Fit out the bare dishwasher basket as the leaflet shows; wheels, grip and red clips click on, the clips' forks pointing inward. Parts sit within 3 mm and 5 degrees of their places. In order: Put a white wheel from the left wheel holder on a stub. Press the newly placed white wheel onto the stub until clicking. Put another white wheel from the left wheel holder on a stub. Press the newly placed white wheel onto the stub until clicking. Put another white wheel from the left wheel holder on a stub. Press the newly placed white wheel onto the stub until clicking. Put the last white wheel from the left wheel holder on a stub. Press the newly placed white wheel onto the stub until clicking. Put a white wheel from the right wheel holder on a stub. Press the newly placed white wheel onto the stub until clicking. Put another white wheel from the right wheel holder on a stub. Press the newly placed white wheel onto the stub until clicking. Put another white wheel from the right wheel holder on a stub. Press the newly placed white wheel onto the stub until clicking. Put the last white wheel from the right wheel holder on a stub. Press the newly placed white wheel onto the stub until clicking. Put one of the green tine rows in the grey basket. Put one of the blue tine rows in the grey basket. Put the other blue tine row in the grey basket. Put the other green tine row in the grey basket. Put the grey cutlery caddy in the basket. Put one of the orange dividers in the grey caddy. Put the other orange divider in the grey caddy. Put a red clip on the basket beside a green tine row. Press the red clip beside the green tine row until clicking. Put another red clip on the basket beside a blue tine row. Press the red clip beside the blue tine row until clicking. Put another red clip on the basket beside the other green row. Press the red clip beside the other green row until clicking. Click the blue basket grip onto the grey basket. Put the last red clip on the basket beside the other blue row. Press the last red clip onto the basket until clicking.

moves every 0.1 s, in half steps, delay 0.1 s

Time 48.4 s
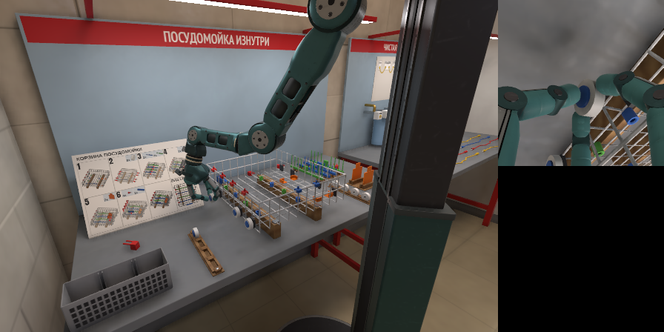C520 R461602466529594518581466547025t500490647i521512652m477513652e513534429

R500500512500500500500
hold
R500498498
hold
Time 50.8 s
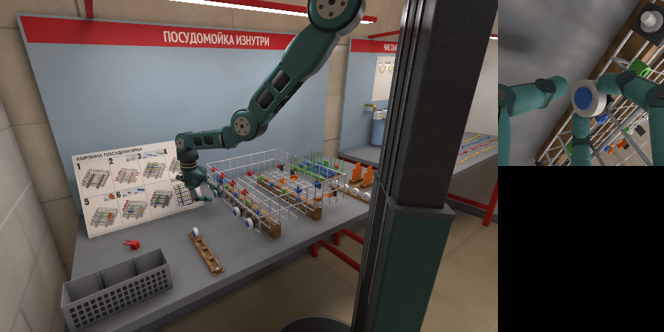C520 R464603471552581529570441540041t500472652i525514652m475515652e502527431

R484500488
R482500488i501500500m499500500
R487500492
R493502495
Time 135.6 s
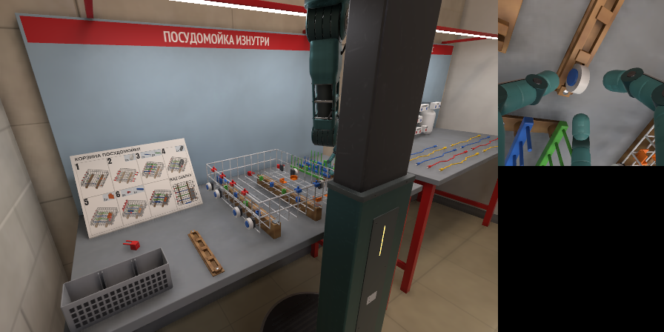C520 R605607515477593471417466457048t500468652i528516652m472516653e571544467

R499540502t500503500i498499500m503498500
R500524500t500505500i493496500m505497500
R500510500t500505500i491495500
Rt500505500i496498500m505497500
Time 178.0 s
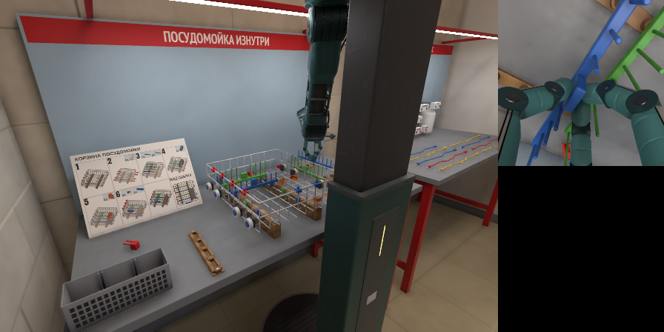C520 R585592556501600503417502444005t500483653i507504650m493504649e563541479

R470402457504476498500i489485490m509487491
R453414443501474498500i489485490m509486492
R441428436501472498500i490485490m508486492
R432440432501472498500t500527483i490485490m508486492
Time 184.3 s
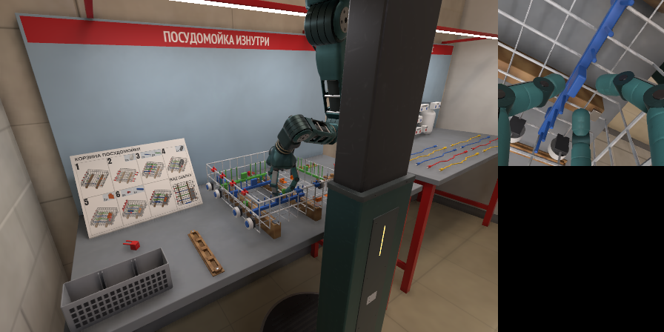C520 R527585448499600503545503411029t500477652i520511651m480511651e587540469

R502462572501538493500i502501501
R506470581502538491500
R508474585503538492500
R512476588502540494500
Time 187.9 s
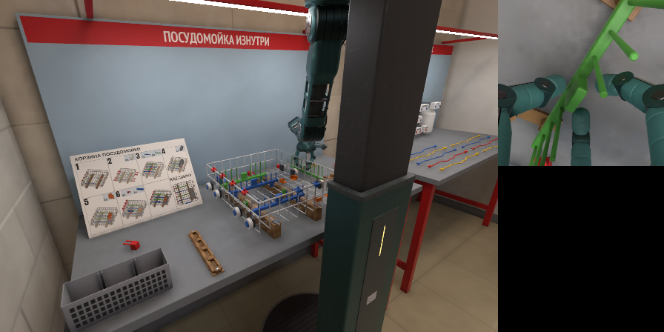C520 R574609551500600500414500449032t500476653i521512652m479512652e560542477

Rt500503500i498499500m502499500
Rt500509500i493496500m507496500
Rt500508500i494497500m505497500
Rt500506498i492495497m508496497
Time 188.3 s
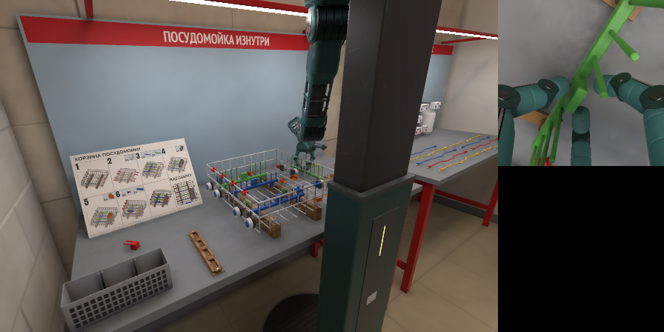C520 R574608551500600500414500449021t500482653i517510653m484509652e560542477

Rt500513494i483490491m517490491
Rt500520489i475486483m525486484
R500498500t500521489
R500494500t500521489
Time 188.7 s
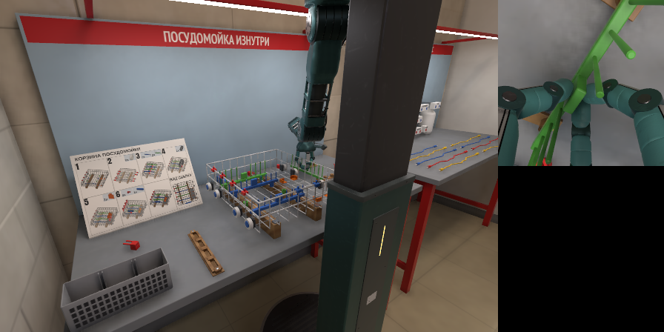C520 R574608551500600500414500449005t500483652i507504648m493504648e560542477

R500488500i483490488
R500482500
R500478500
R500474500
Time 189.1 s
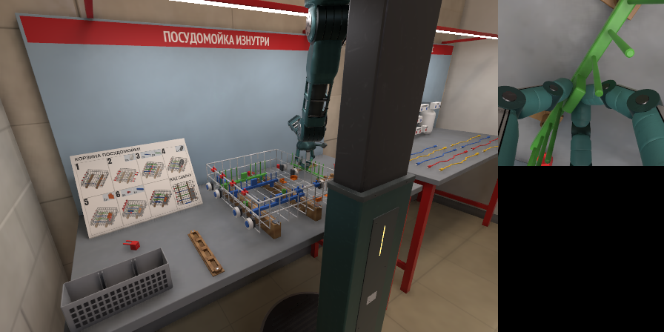C520 R574605551500600500414500449005t500483652i507504648m493504648e560543476

R500476500
R500486500
R500494500
hold
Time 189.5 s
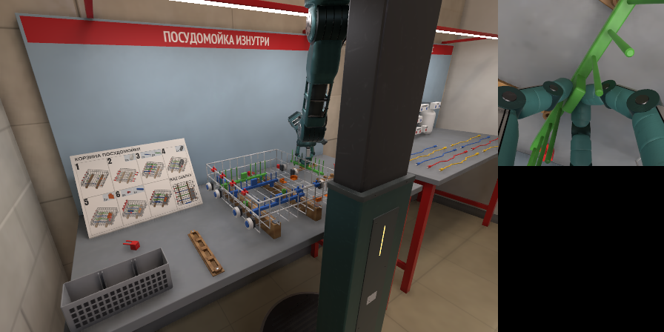C520 R574602551500600500414500449005t500483652i507504648m493504648e560543476

hold
R489468489502490501500
R477434477504482501500
R469414468506476499500
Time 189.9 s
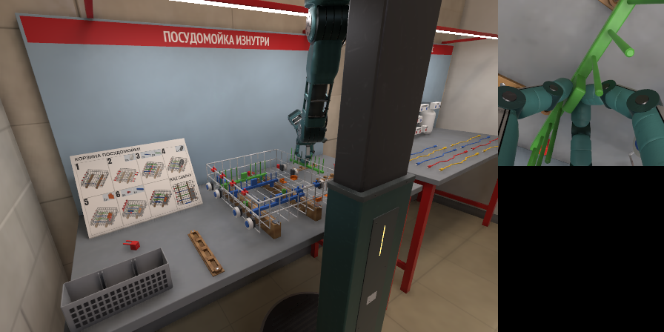C520 R572595549500600502417501444005t500483652i507504648m493504648e559544473

R467408461506476499500
R462406458504474501500
R460410456504472501500
R456418453503468500500
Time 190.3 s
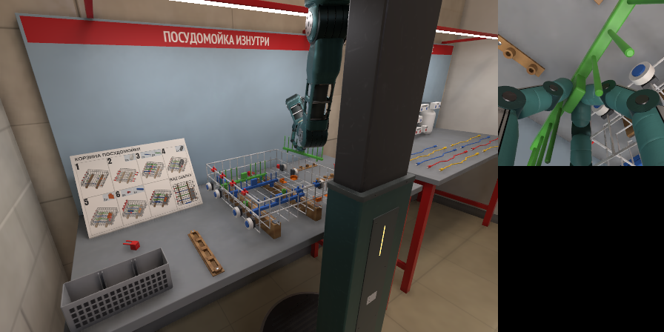C520 R564576541499600506429504430005t500483652i507504648m493504648e558545465

R450428443501466498500
R443448433501466498500
R438466424500464497500
R434484418498462496500
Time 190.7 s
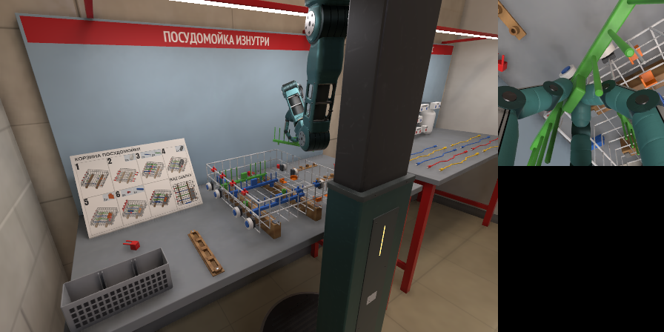C520 R553564527500600508449506414005t500483652i507504648m493504648e558547457

R434496418496462495500
R437508418496464495500
R437516418496464495500
R438522416496464495500
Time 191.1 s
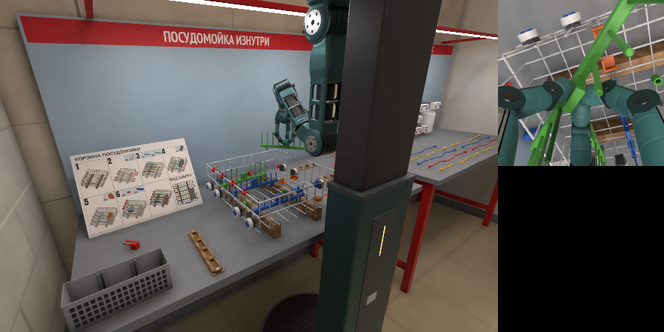C520 R539565510503600507474507404005t500483652i507504648m493504648e563547445

R440528418497464498500
R443534417497464498500
R446538420497462498500
R450540421496462499500
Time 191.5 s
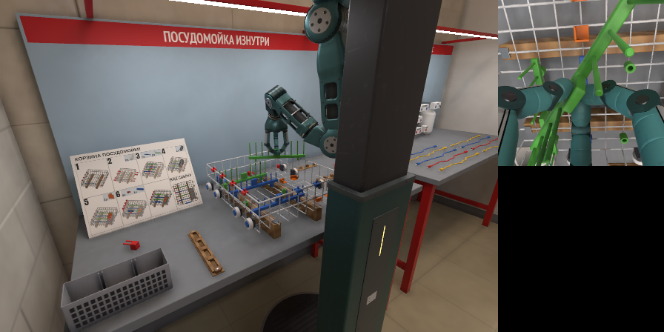C520 R527571493504600506501506400005t500483652i507504648m493504648e574545440

R456544420496464499500
R465548422497464500500
R471550424498462503500
R478552427496462505500
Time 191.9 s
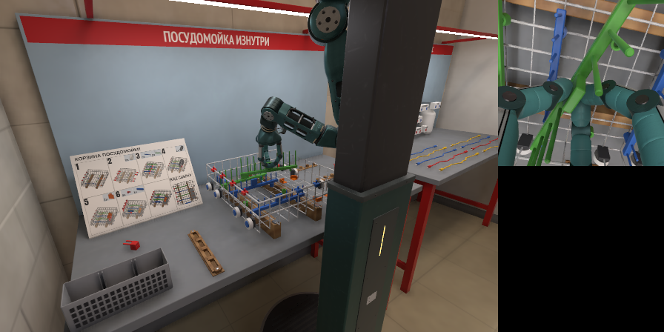C520 R520580476503600506527505404005t500483652i507504648m493504648e585543445

R483552431496464505500
R490548441496470505500
R493538454498476503500
R497522472498484503500
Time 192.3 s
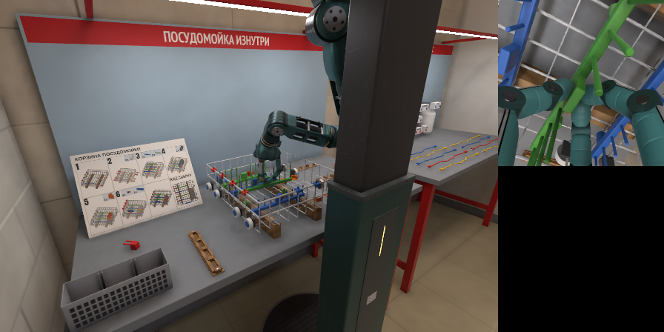C520 R517589464499600505548504412005t500483652i507504648m493504648e591541453

hold
hold
hold
R497504500
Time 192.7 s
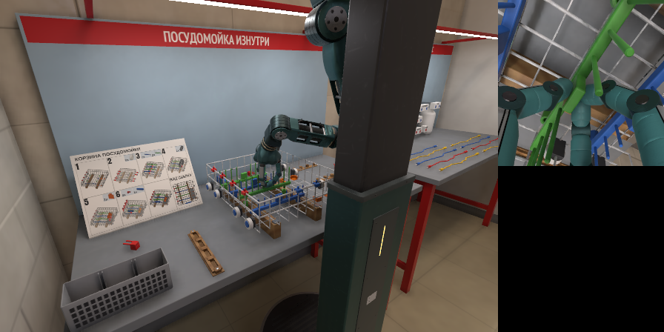C520 R517590463498600504551504414005t500483652i507504648m493504648e592541453

R497506500
R497508500
R499510502501502498500
R500510500
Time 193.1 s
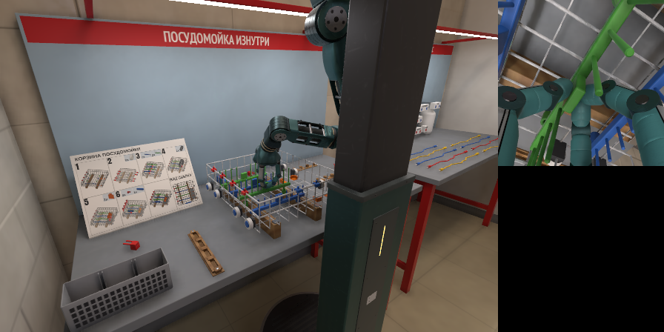C520 R517592463499600504550504414005t500483652i507504648m493504648e591541453

R500508500500500500500
R500510500
R500510500
R500510500
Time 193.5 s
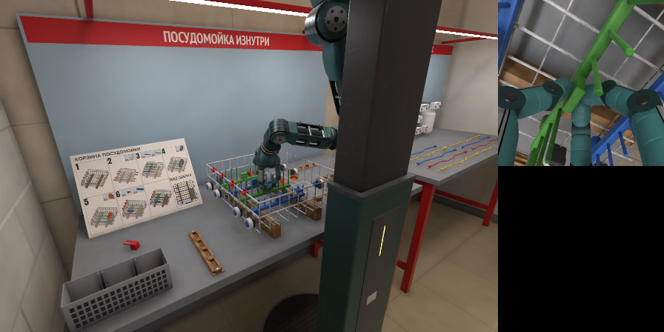C520 R517594463499600504550504414005t500483652i507504648m493504648e591541453

R500510500
hold
hold
Rt500517491i487493491m513493491
Rt500506497i495497497m504497497
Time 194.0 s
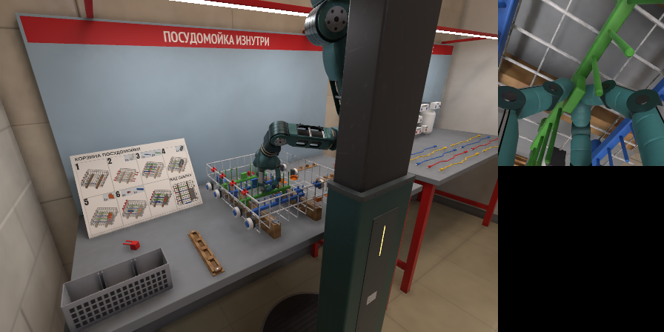C520 R517595463499600504550504414005t500483652i506504648m493504648e591541453

Rt500499500i501500500m499500500
Rt500499500i501501500m499501500
Rt500499500i502501500m498501500
Rt500498500i502501500m498501500
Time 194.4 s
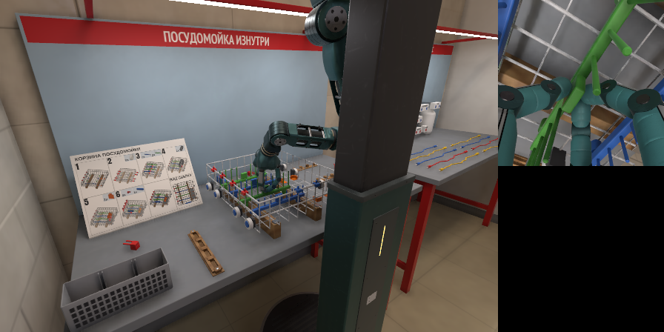C520 R517595463499600504550504414009t500480653i508504648m492504648e591541453

Rt500495499i508504501m493504501
Rt500493500i513507503m489507503
Rt500495500m489506503
Rt500499500i507504503m492504503
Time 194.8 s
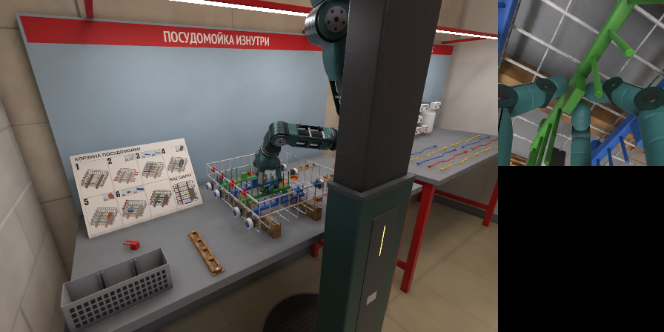C520 R517595463499600504550504414025t500475652i516509650m485509650e591541453

R500496500i504502502
R500478500m498501501
R500454500t500503500i499499500m501500501
R496428502t500502499i497498499m502499499
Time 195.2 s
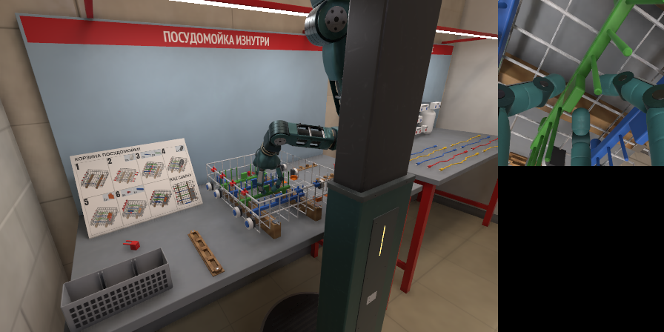C520 R517592463499600504550504414033t500475652i521512652m479512652e591541453

R491414505t500509497i488493495m511494495
R468416518t500501500i499500500m501500500
R447428529t500507498i492495497m508495497
R439444533t500498502i504502503m496502503
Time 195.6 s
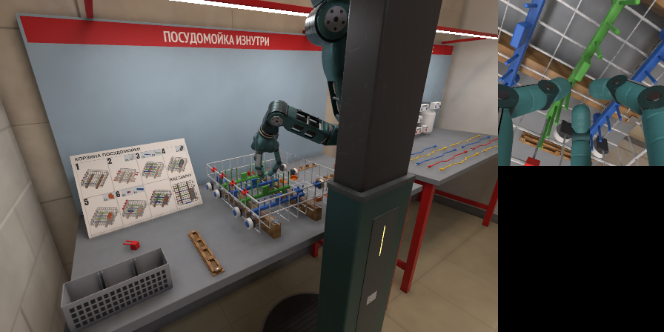C520 R512575465498600504550504414021t500480651i515509650m484509650e580545450

R447460529t500503499i495497498m504498498
R470480519t500497502i505503503m495503503
Ri504502501
Rm496502502
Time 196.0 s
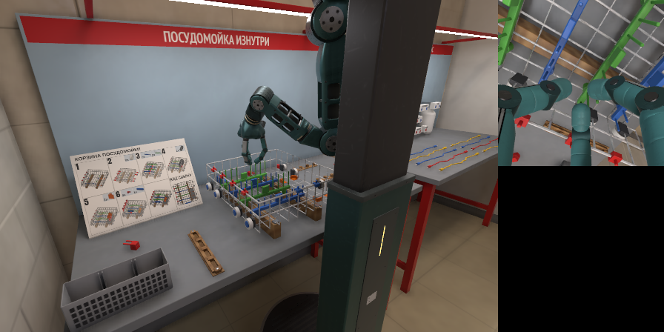C520 R503568470499600504550504414020t500481652i515509651m484509651e569546449

hold
R500500497
hold
R497500500 B497500504
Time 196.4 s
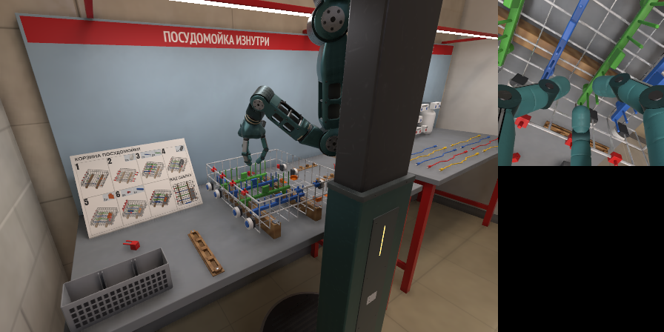C520 R504568470499600504550504414026t500479653i519511652m482511652e569546449

B488500516
B476499533
B465498549
R505496488 B456498560
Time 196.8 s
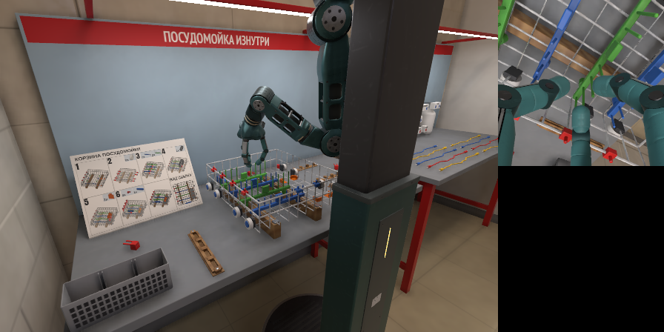C520 R504569461499600503556503417026t500479653i519511652m482511652e572546441

B450497566
B448497570
R501500501 B451497567
B457498559
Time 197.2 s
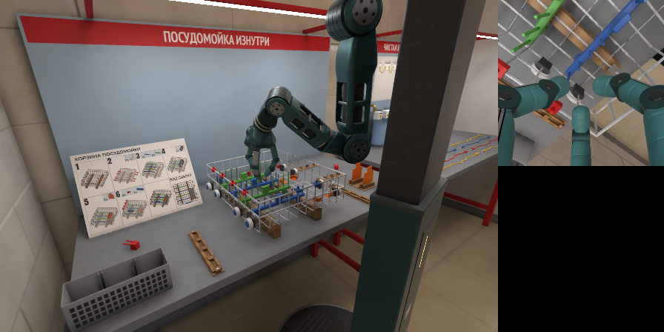C520 R512568429498600504571504429026t500479653i519511652m482511652e582547424

B466498547
B477499532
R496502505 B490499514
R495502507 B500500509
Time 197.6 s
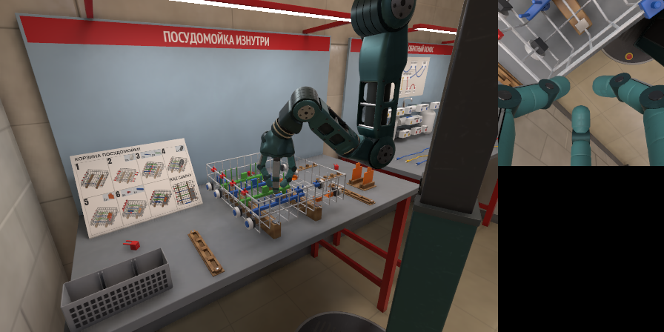C520 R521568411497600504579505439026t500479653i519511652m482511652e589546417

B506500520
B510500539
R499500498 B513500555
B515500566
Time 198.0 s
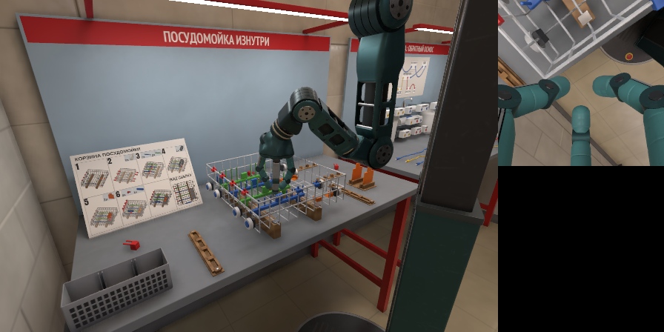C520 R518568409497600503583504444026t500479653i519511652m482511652e585546418

B516501572
B516501573
B516501569
B514501560
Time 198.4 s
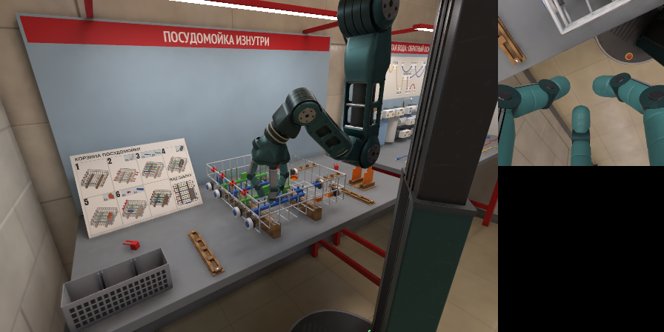C520 R512568396497600503593504462026t500479653i519511652m482511652e576546419

B511500548
B507500532
B504500514
R502500502
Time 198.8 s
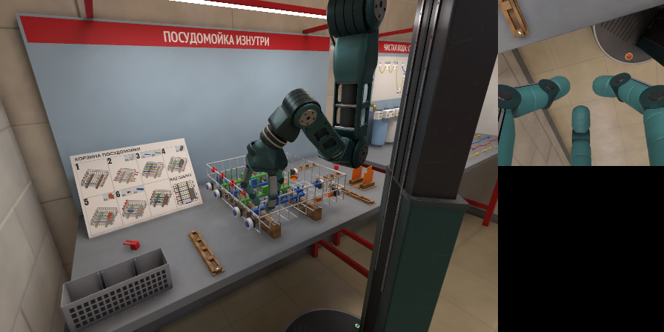C520 R510568387496600502597504474026t500479653i519511652m482511652e571546419

hold
R500500502
hold
hold
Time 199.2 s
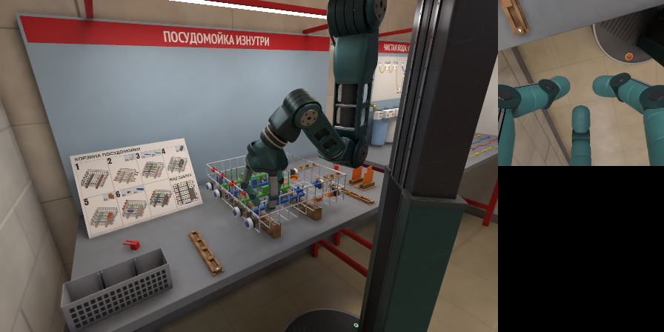C520 R510568388496600502597504474026t500479653i519511652m482511652e572546419

hold
R466508488498496502500
R428516475497492504500
R405520468497492506500
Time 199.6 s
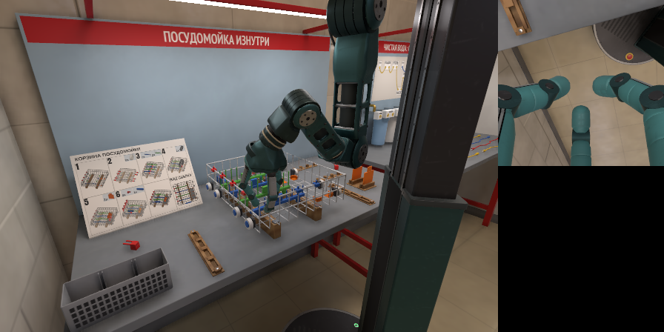C520 R506570386495600501597505476026t500479653i519511652m482511652e568547415

R397522465497490506500
R395522463497490508500
R395522463495490509500
R395522465495488509500
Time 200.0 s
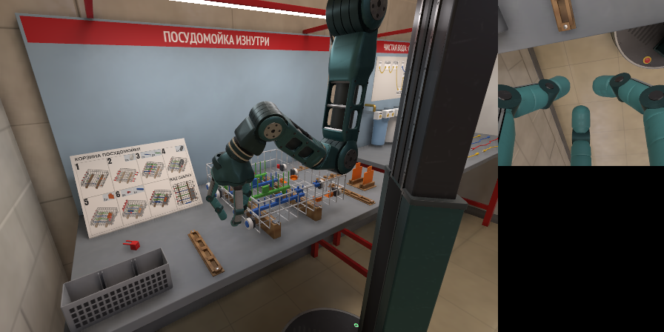C520 R484574379491600499598509483026t500479653i519511652m482511652e555546407

R395520465495488509500
R395520465495488509500
R393520465495490509500
R393522465495490509500
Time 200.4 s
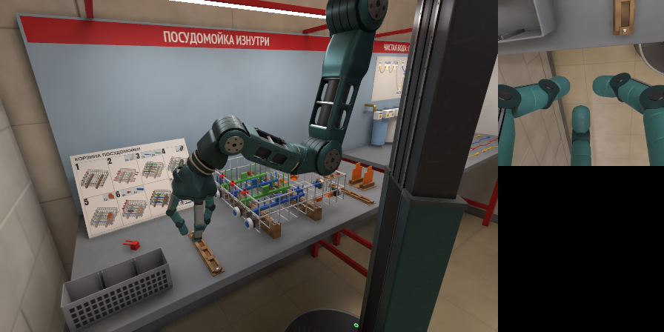C520 R462579371487599495599513491026t500479653i519511652m482511652e541543401

R393520465495488509500
R395520467495488509500
R397518467495488509500
R408516471495490507500
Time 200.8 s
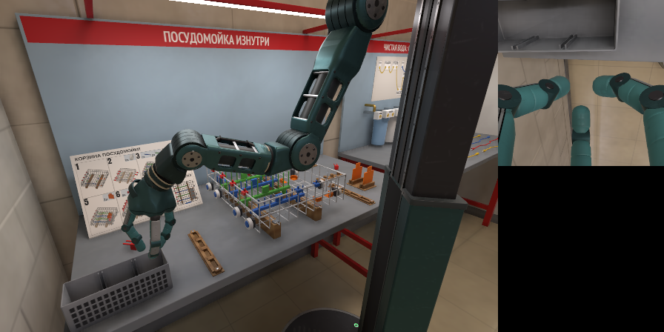C520 R439583364482598491598517498026t500479653i519511652m482511652e525535395

R426512475495492507500
R458506487
R487502494
hold
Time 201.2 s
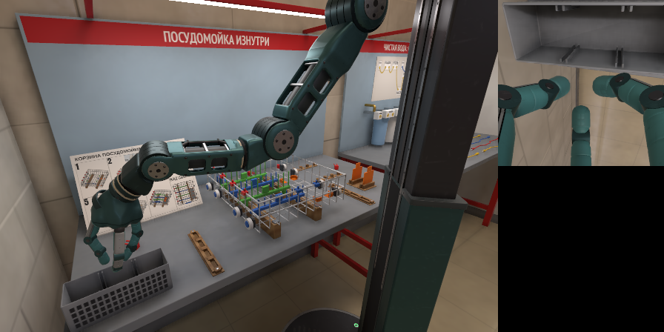C520 R426585360480597487598520502026t500479653i519511652m482511652e516529393

hold
hold
R500500500500498500500
R498514502
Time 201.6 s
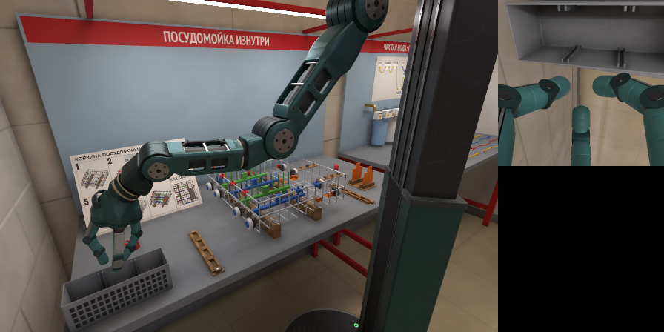C520 R427585360480597487598521502026t500479653i519511652m482511652e516529393

R497540504500500500500
R497554504
R499554504
R500550502
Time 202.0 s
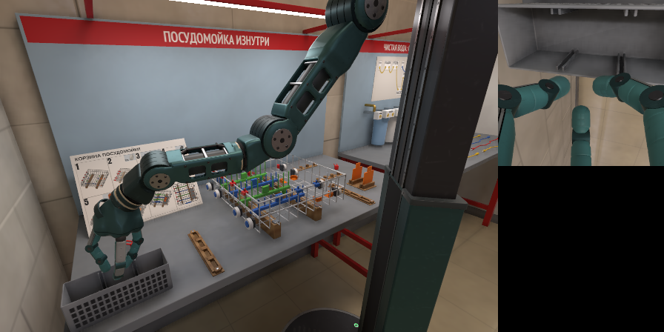C520 R426593361480597487598521503026t500479653i519511652m482511652e515527393

R500546500
R500538500
R500528500
R500518500
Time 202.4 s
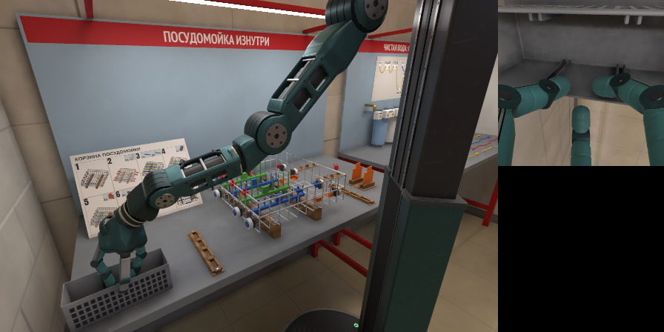C520 R426602361480597487598521503026t500479653i519511652m482511652e511524391

R500508500
hold
hold
Rt500505500i496498500m504498500
hold
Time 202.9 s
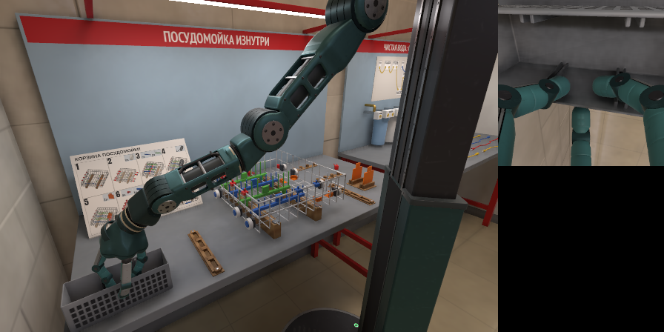C520 R426604361480597487598521503026t500479653i519511652m482511652e510523391

Rt500505500m504498500
Rt500505500i496498500m504497500
Rt500505500i496498500m504498500
Rt500506500i496498500m504497500
